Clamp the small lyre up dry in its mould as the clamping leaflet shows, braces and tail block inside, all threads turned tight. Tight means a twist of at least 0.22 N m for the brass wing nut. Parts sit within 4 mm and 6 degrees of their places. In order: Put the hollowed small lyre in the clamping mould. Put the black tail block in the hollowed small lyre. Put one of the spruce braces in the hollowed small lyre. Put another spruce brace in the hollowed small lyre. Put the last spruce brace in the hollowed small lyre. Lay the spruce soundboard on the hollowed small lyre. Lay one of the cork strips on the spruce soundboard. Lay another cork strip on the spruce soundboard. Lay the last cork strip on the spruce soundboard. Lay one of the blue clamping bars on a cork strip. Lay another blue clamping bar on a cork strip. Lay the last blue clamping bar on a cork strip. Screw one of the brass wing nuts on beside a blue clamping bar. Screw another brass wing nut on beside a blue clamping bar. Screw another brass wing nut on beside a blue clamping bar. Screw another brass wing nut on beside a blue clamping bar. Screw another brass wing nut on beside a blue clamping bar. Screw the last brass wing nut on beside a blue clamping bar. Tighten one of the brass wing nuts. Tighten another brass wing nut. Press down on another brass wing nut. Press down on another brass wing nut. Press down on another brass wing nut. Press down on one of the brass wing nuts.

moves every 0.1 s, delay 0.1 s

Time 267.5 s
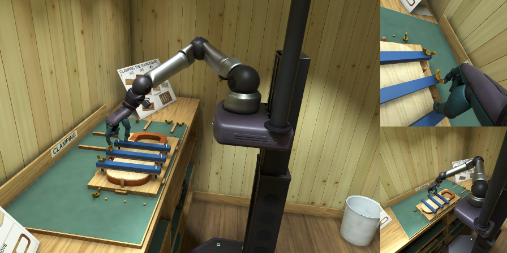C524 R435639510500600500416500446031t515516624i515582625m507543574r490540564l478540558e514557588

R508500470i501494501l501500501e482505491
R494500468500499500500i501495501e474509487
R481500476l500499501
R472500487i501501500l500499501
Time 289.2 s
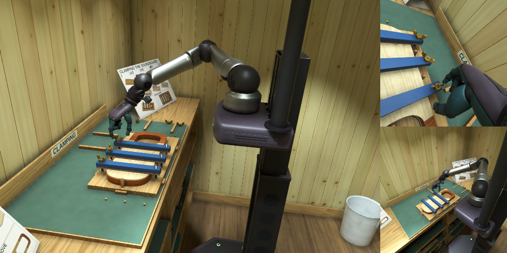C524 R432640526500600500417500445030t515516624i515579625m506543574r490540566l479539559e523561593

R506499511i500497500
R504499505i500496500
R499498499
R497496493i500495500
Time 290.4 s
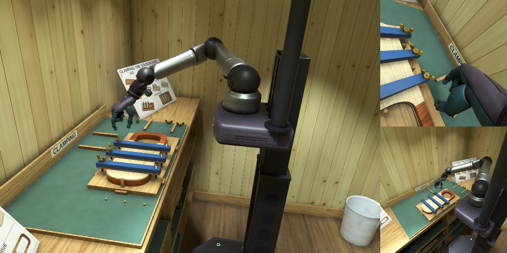C524 R432636541500600500409500458022t515524624i515577626m506543574r490540566l479539559e533558595

R502512571500520500500i500495500r500500501e526503506
R502512571500520500500t500504499i500495499r500500501l500500501e523504505
R502512571501521500500t502521494i503479494m500500498r500500497l500500498e520504504
R502512571501521500500t500506499i500494499m500499500r500500499l500500499e519506504
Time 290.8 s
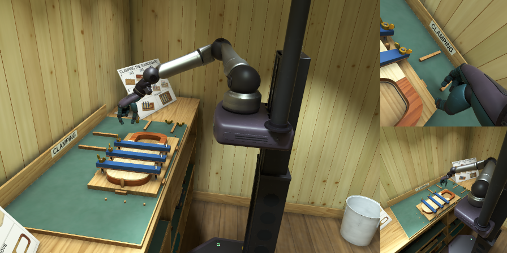C524 R433640564500600500402500478012t516529624i516567624m506544574r490540566l479539560e541559597

R503513571501521500500t499492502i499506502m500500501e515506503
R503513571501520500500r500500502l501500501e513508503
R503512570501520500500r500500501
R502512566500519500500
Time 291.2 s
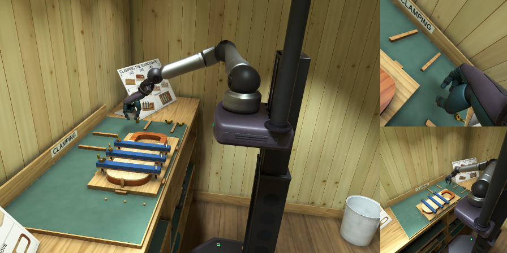C524 R434644586500600500400500501014t515527624i515568625m506544574r490540566l479539559e545562597

R502511561500518501500e502507501
R502512551500515501500t500499500e501510501
R502513541501512500500e499512501
R502511528501508500500e498510501
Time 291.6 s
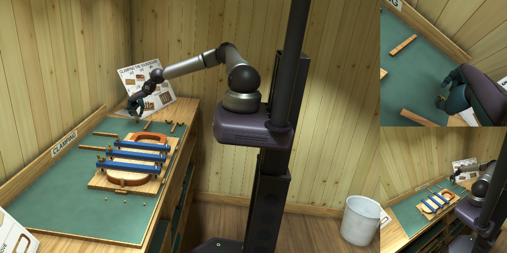C524 R435648605500600499402500520016t515525625i515569625m506544574r490540566l479539559e545565598

Re498503500
R501502506
hold
hold
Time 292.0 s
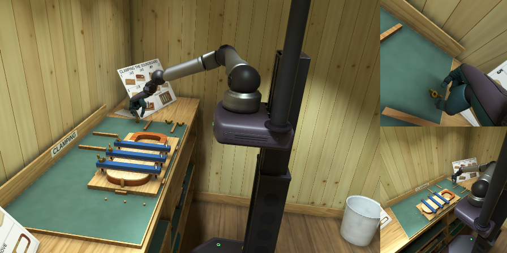C524 R436650611500600500403500525016t515525624i515569625m506544574r490540566l479539559e545566598

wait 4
R501498498
hold
hold
R501499498
hold
hold
hold
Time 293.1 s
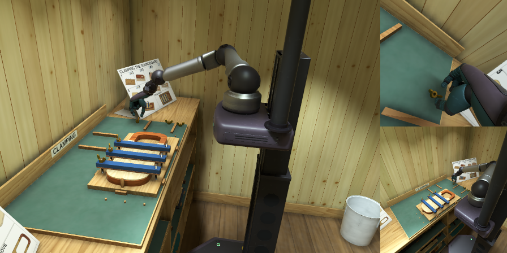C524 R436650611500600500403500525016t515525624i515569625m506544574r490540566l479539559e545565598

R500510499
R499520498
R499525498e495516500
R500522498
R501513499
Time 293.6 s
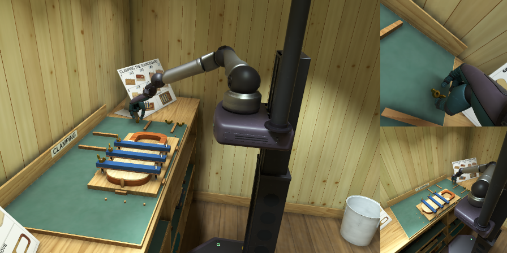C524 R435656611500600500403500525016t515525624i515569625m506544574r490540566l479539559e543569598

hold
hold
Rt500506500i500495500
hold
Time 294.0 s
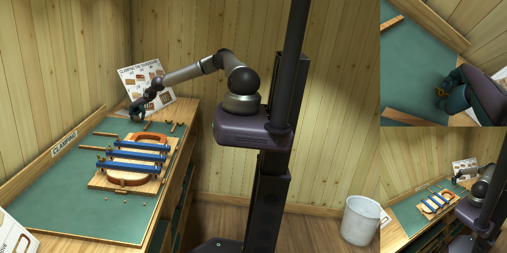C524 R435658611500600500403500525016t515525624i515569625m506544574r490540566l479539559e543570598

Ri500495500
Rt500501500i500499500
Rt501511497i501489497m500500499r500500499l500500499
Rt503525490i504476490m500500497r500500497l500500497
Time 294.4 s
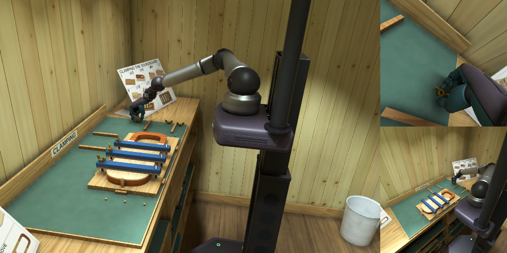C524 R435659611500600500403500525008t515530624i516563625m506544574r490540566l479539559e543570598

Rt504535483i506466482
R501499499t504532484i507468483m500500497r500500497l501500497
Rt503532485i506467483m500500497r500500497l501501498
Rt503530485i506468483m500500497l501501498
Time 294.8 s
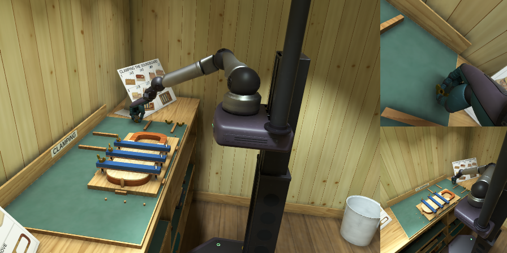C524 R435659611500600500403500525002t516535623i516561625m506544571r490540562l479539556e543570598

Rt503528487i506470485m500500497r500500497l500500498
Rt502525489i505475488m500500497l500500498
Rt501521492i504477491m500500497r500501497l500500498
Rt501519493i504480492m500500497l500501498
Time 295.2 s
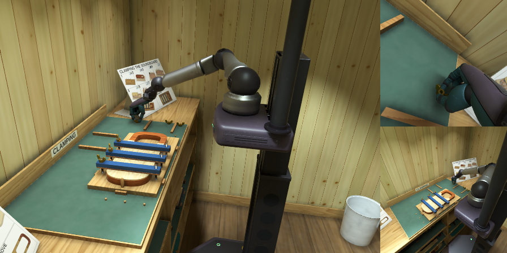C524 R435659611500600500403500525002t516535623i516560625m506544567r490540559l479540554e543570598

Rt500517494i503481493m500500497r500501498
Rt501514495i501484494m500500497r500501498l500501499
R501497499t501513496i500486495m500501498l500501499
R501493498t501512496i502487495r499501499
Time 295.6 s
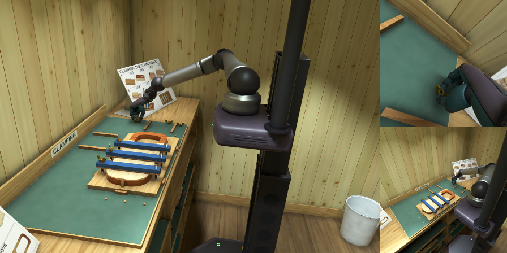C524 R435659611500600500403500525003t515534624i516561625m506544563r490541557l478541552e543570598

R502488494t501514496i502485495r499502499
R504483487500501500500t501515495i503484494
R509482474500504500500t501518494i503482493e504475498
R514482459500506500500t501517494e507473498
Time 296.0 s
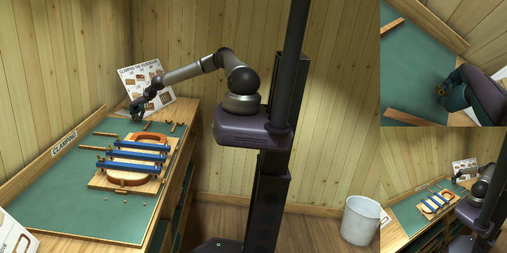C524 R436655609500600500403500525004t515534624i516560625m506545563r490543556l478542551e544566598

R518484445500507500500t501518494e510476498
R520485437500508500500e508482498
R521486432500509500500e507490499
R522486431500509500500e505497500
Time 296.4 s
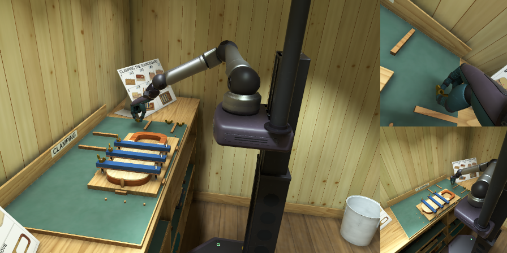C524 R440651592500600500405500532004t515534624i516560625m506545563r490543556l478542551e546559597

R523486430500509501500t501516494i503483494
R522486431500509501500
R522486430500509501500
R522487430500509500500t501515495i503483494e477505498
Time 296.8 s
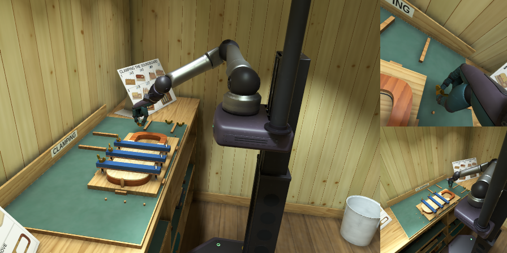C524 R447646571500600501409500542004t515534624i516561625m506545563r490543556l478542551e546560597

R522487430500509500500e470506497
R523487431500509500500i503484494e462507494
R522487431500509500500t501514495i502484494e453506491
R523487431500509500500e444507485
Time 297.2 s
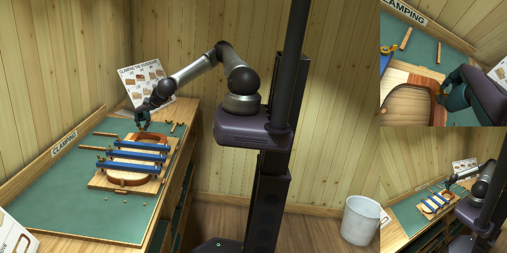C524 R452643549499600501414499550004t515534624i517561625m506545563r490543556l478542551e535562596

R522487431500509499500e436508480
R523487431500509499500e430510473
R523487431500509499500
R523488431500509500500t501516495i503483494e421501453
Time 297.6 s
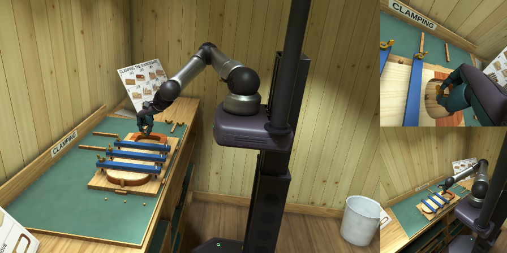C524 R458639527500600500419500559004t515534624i516560625m506545563r490543556l478542551e514565589

R523488431500509500500e420483439
R523487431500509500500e423466424
R523487431500509500500e431453414
R523487431500509500500t501514495i503485494e442449405
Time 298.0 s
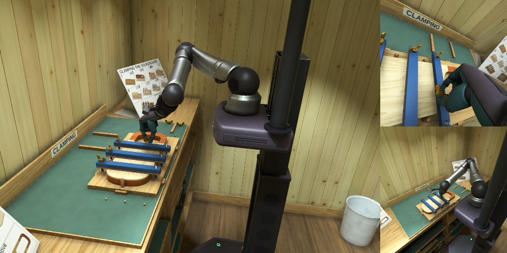C524 R465635505500600500425500566004t515534624i516560625m506545563r490543556l478542551e489557569

R523488432500509500500t500513496i502486495e456447401
R522489434500509500500i502487495e468456404
R520493440499508500500t501514496e480464412
R518499449499507500500i502486495e486479426
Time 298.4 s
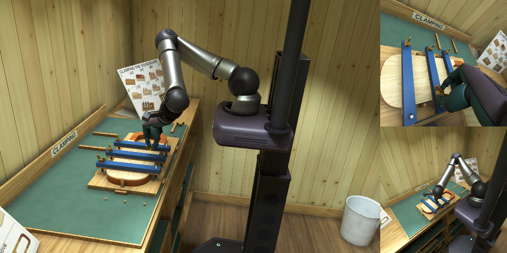C524 R471632484500600501432499573004t515533624i516560625m506545563r490543556l478542551e475543539

R513508464499505500500
R508516478
R504515490500502499500
hold
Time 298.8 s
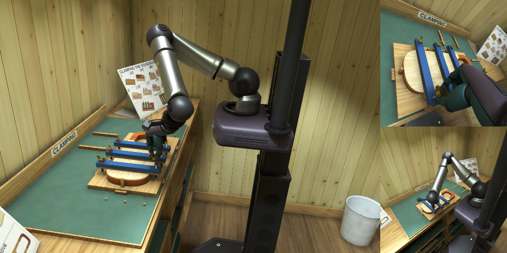C524 R474634472500600500436500577004t515533624i516560625m506545563r490543556l478542551e472542525

R502503500t501513496i502487496
Ri502488496
Rt501512496
Rt500511496i502488496
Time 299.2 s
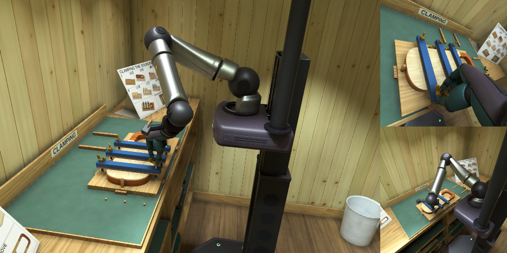C524 R474636471500600500437500578004t515533624i516560625m506545563r490543556l478542551e471543525

Rt500510497i502489497
hold
R501499502t500513496i502487495
R501500503t501512497i502488496
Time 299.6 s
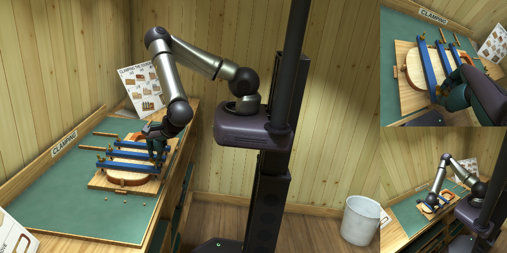C524 R474636471500600500437500577005t515533624i516561625m506545563r490543556l478542551e471543525

Rt501510497i502489496
Rt501512496i502488496
Rt500511496i501489496
R501499501
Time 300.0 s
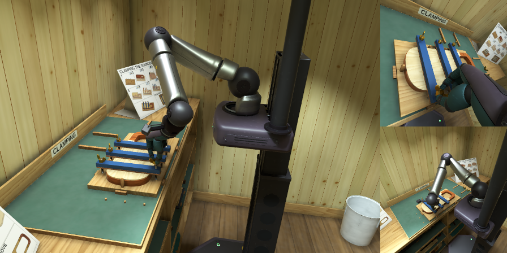C524 R474636472500600500437500577004t515533624i516560625m506545563r490543556l478542551e471543525

Rt501512496i502488496
Rt501516495i503484494
R502500501499500501500t501519494i503481493
R503503501498500502500
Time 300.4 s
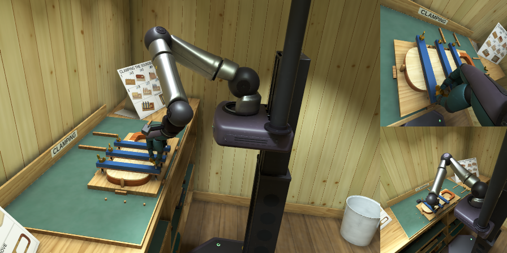C524 R474636472500600500437500577004t515534624i516560625m506545563r490543556l478542551e471542525

R504505502
R503505503t501516495i503484494
R502504503t501513496i503486495
R501503503t501511497i502488496
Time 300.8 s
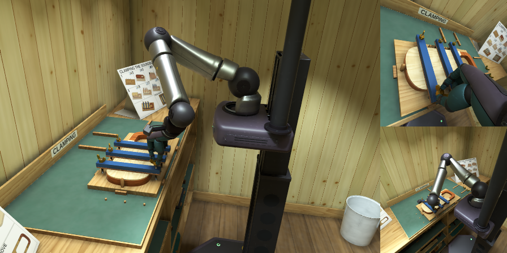C524 R475638472499600499437500577004t515534624i516560625m506545563r490543556l478542551e471543525

R501503503t500509497i501490497
R502504502t500508497i500491497
R502504501t500507498i501492498
hold
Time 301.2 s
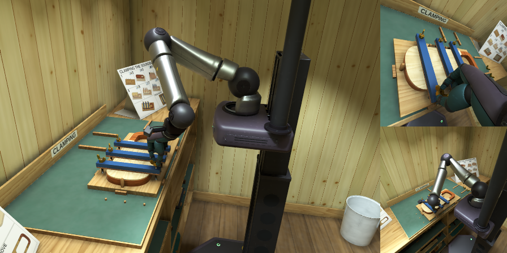C524 R475639473499600499437500577005t515533624i516560625m506545563r490543556l478542551e471544525

Rt501511497i502489496
hold
Rt501510498i502490497
Rt501512497i502489497
